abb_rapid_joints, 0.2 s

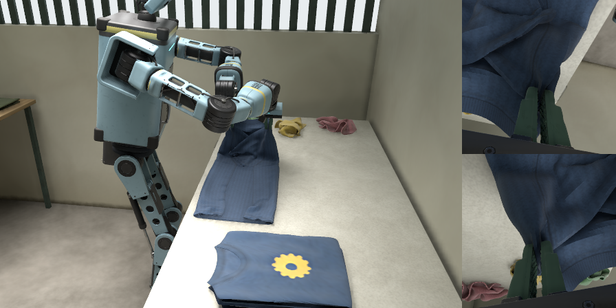R joints 74 24 -73 87 -102 68 -25, 499 -16 958, 8 48 -87, -99 15 -1, 7. L joints 89 -2 -101 95 78 -110 0, 338 7 956, 10 49 -87, -99 16 -2, 6. Torso joints 511. Base. Camera 324 -1591 1540, 1 91 -41, 100 -1 0
T_ROB_R: MoveAbsJ [73.7,24.4,-72.8,87.4,-102.1,67.7,-25.0], vmax, fine, tool0;
T_ROB_R: g_MoveTo 7.1;
T_ROB_L: MoveAbsJ [89.3,-2.3,-100.8,94.9,77.9,-110.5,-0.3], vmax, fine, tool0;
T_ROB_L: g_MoveTo 5.8;
Set_torso [511.5];
Set_base [0.0,0.0,0.0];

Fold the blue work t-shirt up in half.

T_ROB_R: MoveAbsJ [72.0,27.0,-71.1,89.5,-100.6,65.3,-26.8], vmax, fine, tool0;
T_ROB_R: g_MoveTo 7.7;
T_ROB_L: MoveAbsJ [91.0,-6.0,-103.0,91.5,80.5,-111.5,0.1], vmax, fine, tool0;
T_ROB_L: g_MoveTo 4.3;
Set_base [0.0,0.1,0.0];
